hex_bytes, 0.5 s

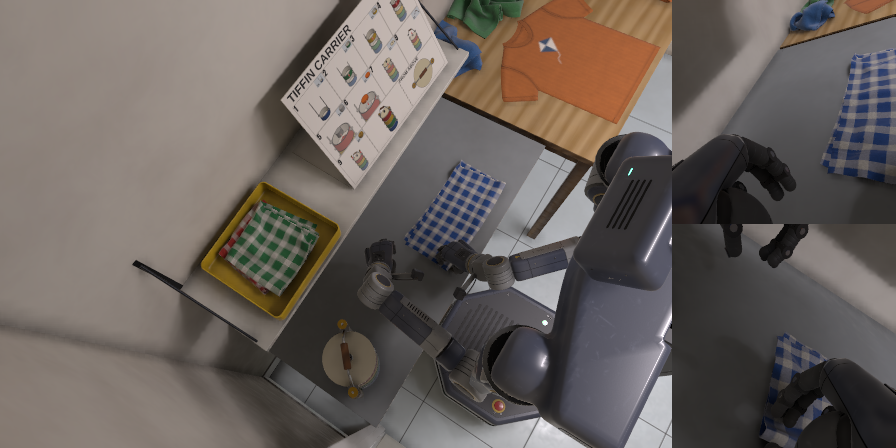R 144 1466 391, -8 100 1, -65 -6 76, 21, tips 15 30 124, 24 67 125, 6 66 125, -10 40 65, -22 39 59. L -22 1380 389, 17 98 7, 10 6 -99, 30, tips 15 -24 125, 24 -70 125, 6 -69 125, -10 -40 66, -21 -39 60. Base. Camera 1484, -12 93 34, 99 13 0

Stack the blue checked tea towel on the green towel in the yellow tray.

800817814800800800DA67FF8467FF8007D48018007C6804800800800800800800800800800800800800AE7800800800800800800800800800800800800800800800800800800
